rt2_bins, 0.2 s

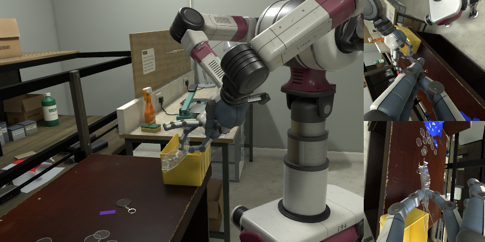R 518 -56 915, 76 -22 -61, 54 -32 78, 0, tips 0 -10 146, 23 91 138, 0 8 149, -23 91 138. L 541 170 1031, -17 -65 -74, 20 72 -67, 0, tips 0 -25 136, 23 -9 156, 0 -32 156, -23 -9 156. Camera 989 828 1292, -45 -85 -28, -88 48 -6

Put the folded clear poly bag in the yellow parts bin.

0 124 115 142 133 136 153 255 128 128 128 128 128 128 128 128 128 128 128 128 128 128 128 128 128 128 255 128 130 129 128 128 128 128 128 128 128 128 128
